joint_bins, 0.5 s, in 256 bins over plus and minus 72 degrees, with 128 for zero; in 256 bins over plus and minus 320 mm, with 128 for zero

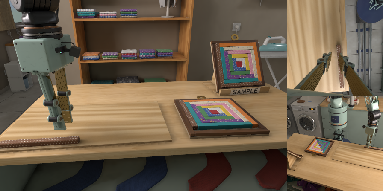R joints -43 48 100 -2 33 -33, 614 544 81, 1 -2 -100, -98 22 -1, 30. Torso joints 222. Base. Camera 105 340 371, 91 -7 -40, -8 -100 0

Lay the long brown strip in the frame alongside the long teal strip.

121 133 119 128 132 115 43 128 128 128 128
